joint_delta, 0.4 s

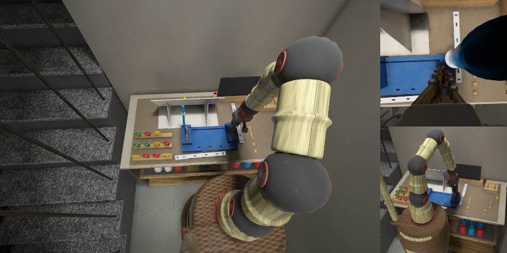R joints 20 12 45 103 21 9 -36, 497 -153 150, 20 -1 -98, -8 -100 0, 5. Torso joints 322. Base. Camera 41 181 1036, 48 -7 -88, -14 -99 0

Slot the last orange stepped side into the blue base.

R500501499500499500501512
